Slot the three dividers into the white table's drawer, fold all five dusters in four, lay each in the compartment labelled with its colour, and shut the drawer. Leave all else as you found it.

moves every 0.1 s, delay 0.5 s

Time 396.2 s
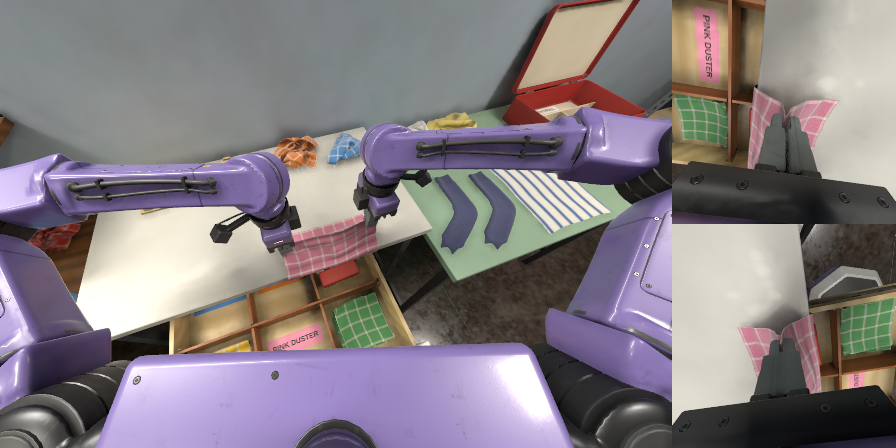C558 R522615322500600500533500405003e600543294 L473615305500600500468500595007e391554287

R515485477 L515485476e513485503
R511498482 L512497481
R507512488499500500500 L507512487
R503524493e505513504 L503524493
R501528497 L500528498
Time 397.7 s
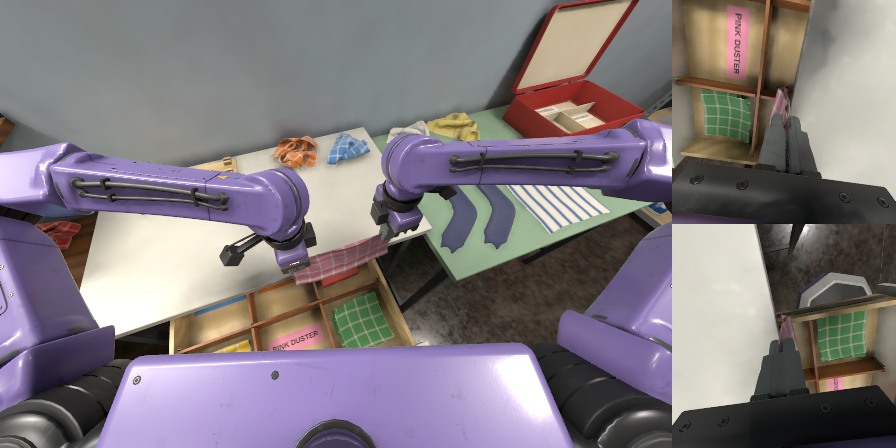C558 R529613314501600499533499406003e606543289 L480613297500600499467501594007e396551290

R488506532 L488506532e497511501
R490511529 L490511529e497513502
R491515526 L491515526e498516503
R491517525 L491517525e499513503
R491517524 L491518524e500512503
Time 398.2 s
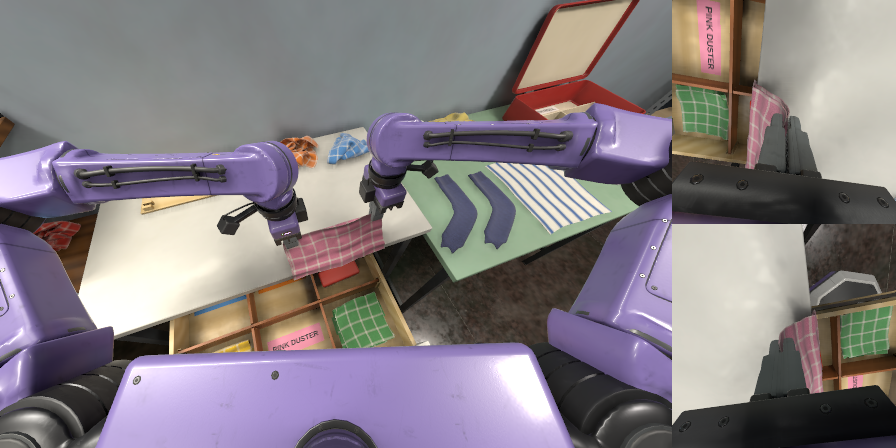C558 R525614327501600499534499406003e600544294 L475614309500600499467501594007e394553289

R491517524 L491517524e500513503
R491517524 L491518524e500513503
R492517524 L492517524
R492517522 L492516523
R493515521 L493515521
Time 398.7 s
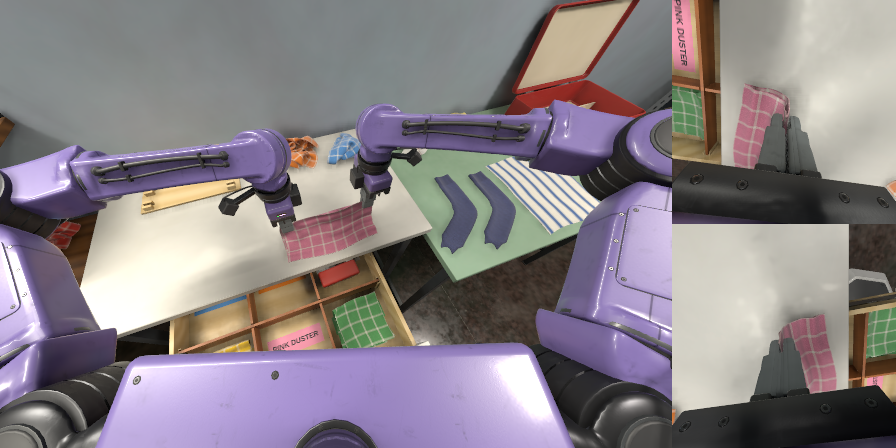C558 R521618338501600499534499406003e593547300 L471618320500600499467501594007e393557290

R493514519 L493514519
R494513518 L494513517
R494513517 L494513517
R494513516 L494512517
R495510512 L495509512
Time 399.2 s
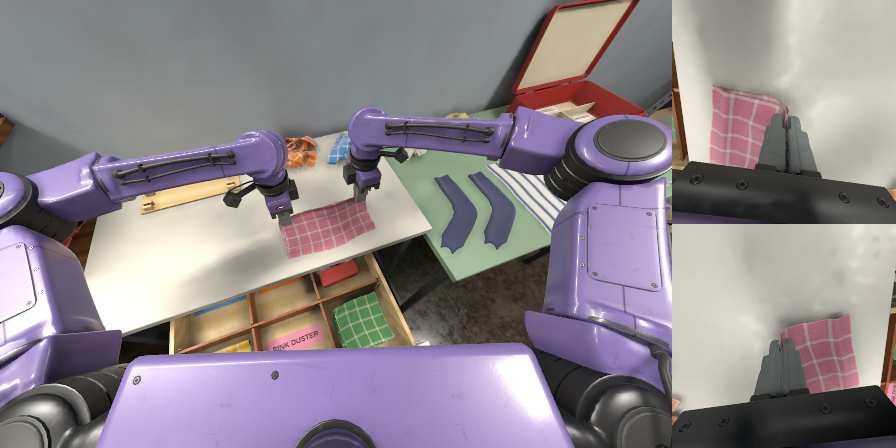C558 R517625347501600499533499406003e587552304 L468625330500600499467501594007e394562291

L497506507
hold
hold
hold
R499500503500500500515 L499500503500500500507
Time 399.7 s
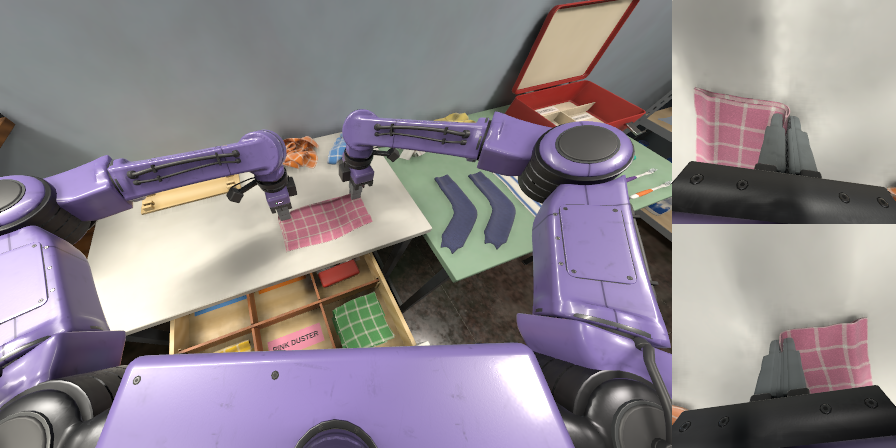C558 R515631355501600499534499406003e580556308 L465630337500600499467501594007e395565293

R498500506500500500524 L498500506500500500520
R497500508 L497500508
R497500509500500500538e494505502 L497500509500500500513
R497500509e494506502 L497500509
R497498509 L497497509
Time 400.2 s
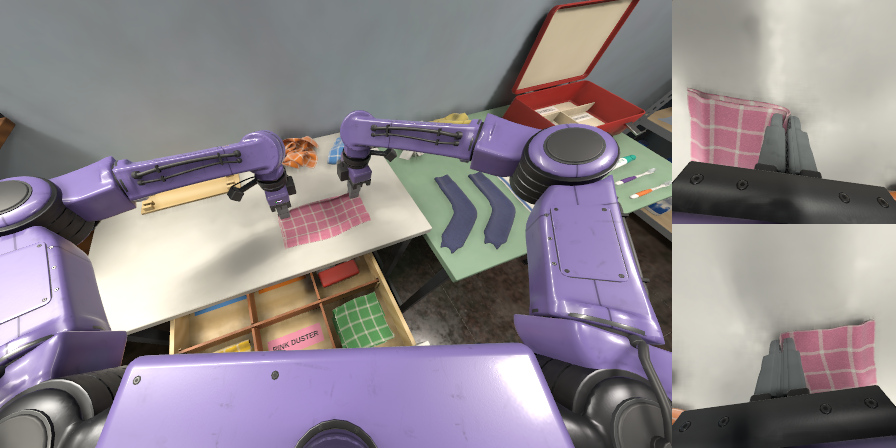C558 R514631356501600500534500406003e579557308 L465631339500600499467501594007e395566293

R498486506 L498486506
R499474503 L499474504e500491499
R499474501 L499474501
R500482500
hold
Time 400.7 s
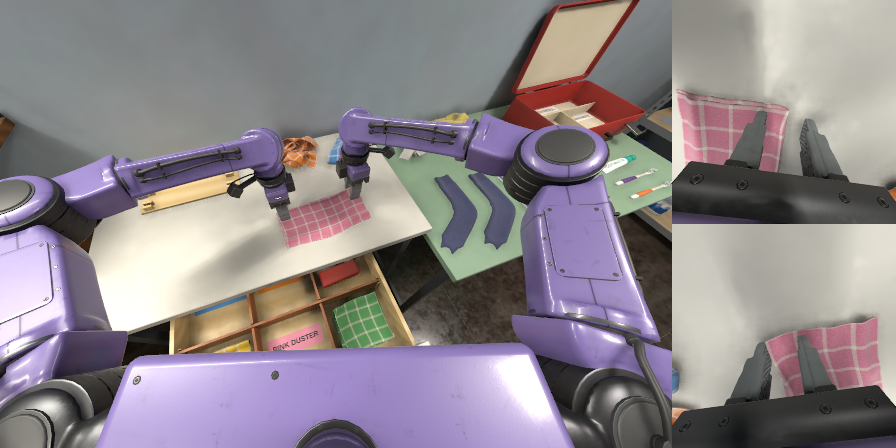C558 R513631359501600500534499406041e577558309 L464631341500600499467501594040e396566293

hold
hold
hold
R501497491500506501500 L501497503501507499500
R501494483500513501500 L502494508501513499500
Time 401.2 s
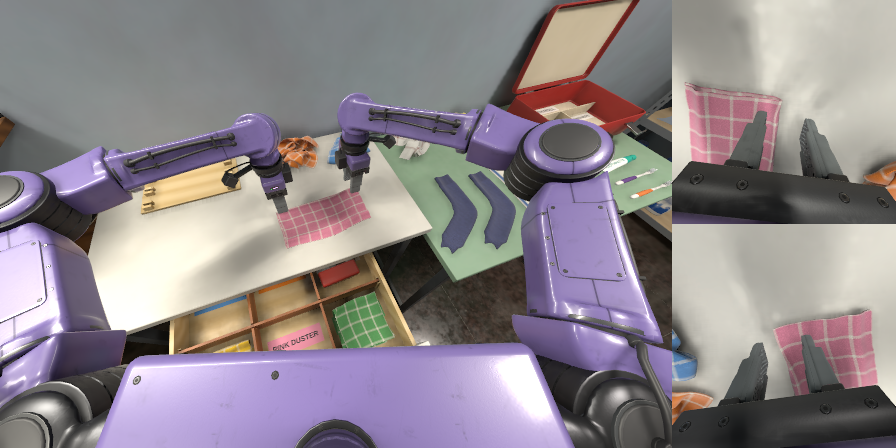C558 R513624361501600500533500406041e576555309 L463624343500600499467501594040e396563293

R502492476500519502500 L503492512501519499500
R501492473499522502500e516486492 L504491513500521499500
R501492473499522502500e515486492 L506491513500522498500
R499491473499522501500e512486492 L507491512500522498503
R498491474500522501500 L508492511500523498500
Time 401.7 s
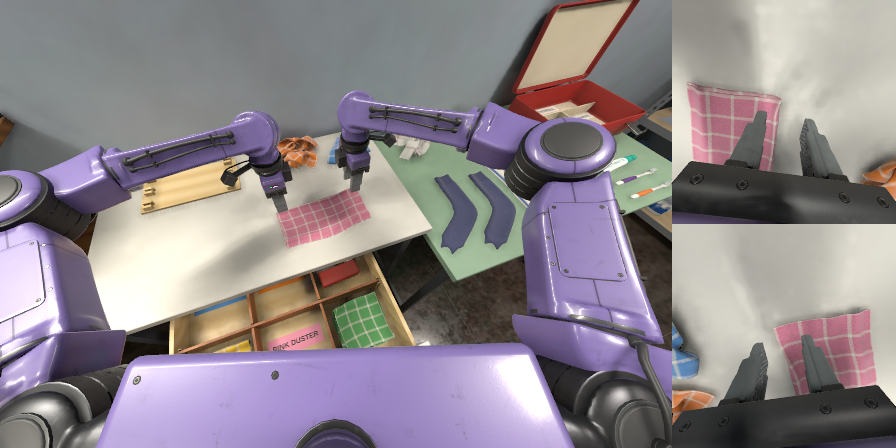C558 R513624360500600500531500405041e578553308 L463623343501600499469501595040e396563293

R496491475500522501500 L508492511500523498500e510505507
R495493475500522502500 L510493510500523498500e510507507
R494495476500522502503 L510494509500522498500e510509507
R494497477500523502500 L512497508500522498500e512507508
R493498478500523502500 L512499508500522498500e511508507
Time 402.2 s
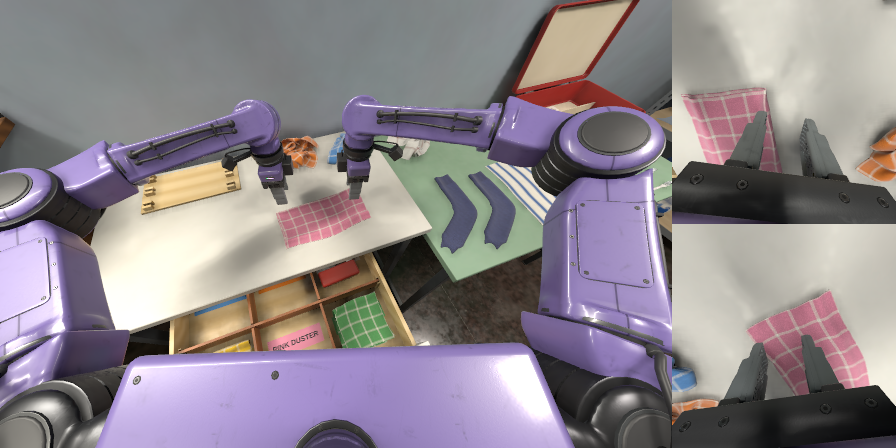C558 R513621351498600500506500400041e582549305 L465621348502600499494501600043e398564295

R492499479500523502500 L514499507500522498500
R491499480500522502500 L514500506500522498500
R491500481500522502500 L515500505500522499500
R490500482500522502500e494489494 L515500504500522499500
R490500483500522501500e493489494 L515500502499522499500
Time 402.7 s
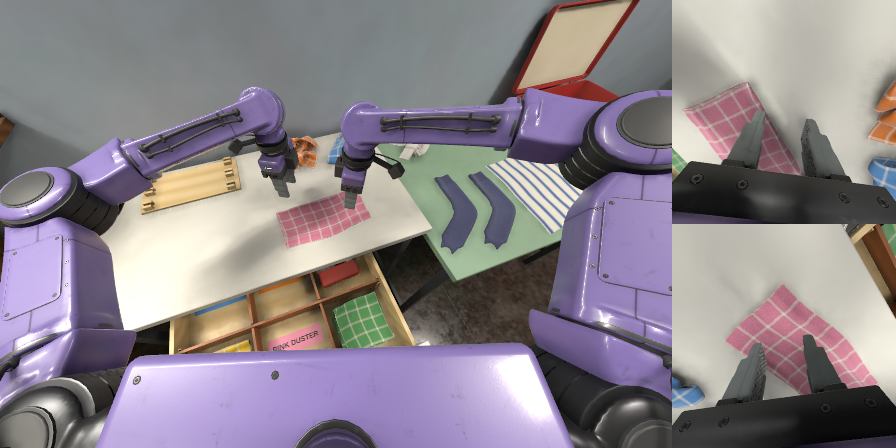C558 R511618340496600502473500404044e585541301 L469618352505600497528501596043e404566298

R489500484501522501500 L515499501499522498500
R489499485501522501500 L516499501499522498500
R489499486501522501500 L516499500499522498500
R489499487501522501500 L517500498499523499500
R489499489501522501500 L517500497499523499503
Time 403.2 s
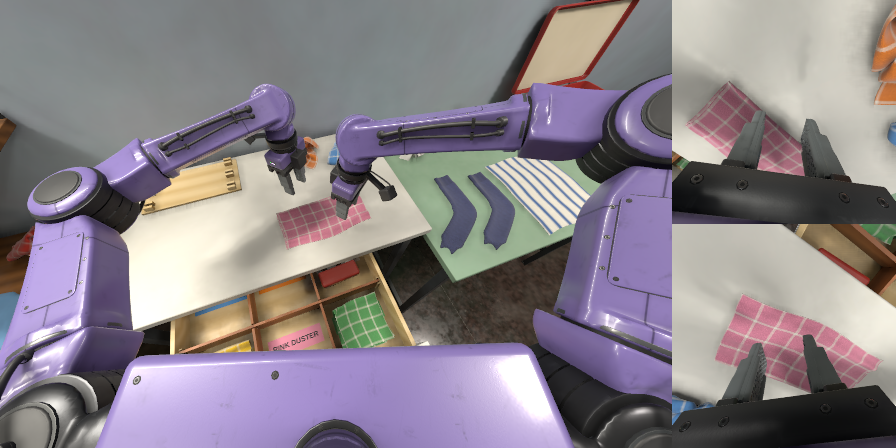C558 R507619333494600504445500416044e583536299 L474618354505600495555501584043e409569301

R489500490501522501500e485487495 L517500496499522499500e515506505
R489500490501522502500e485488495 L516500495499522499500e514507505
R488500491502522501500e484488494 L516500494499522499500
R489500493502521501500 L515500494499521499500
R492500495501516501500 L511499495499516499500
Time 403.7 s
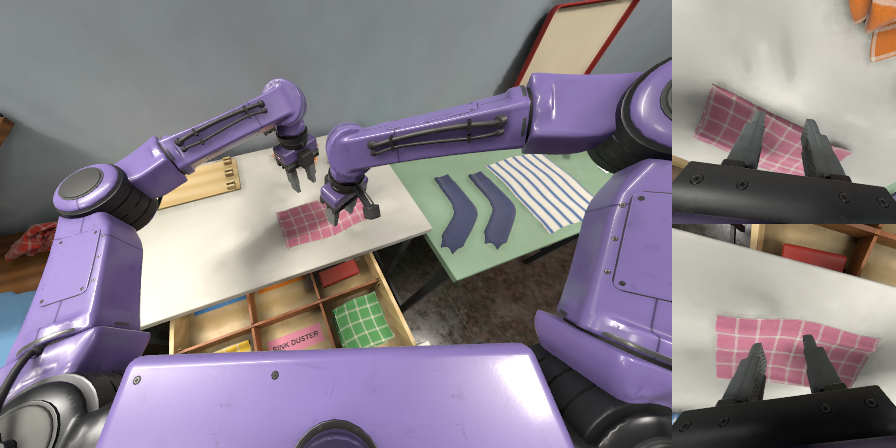C558 R503618327494600507423500436044e578529296 L481618354506600492577501564043e415570304

hold
hold
R500500500500501500500
hold
hold
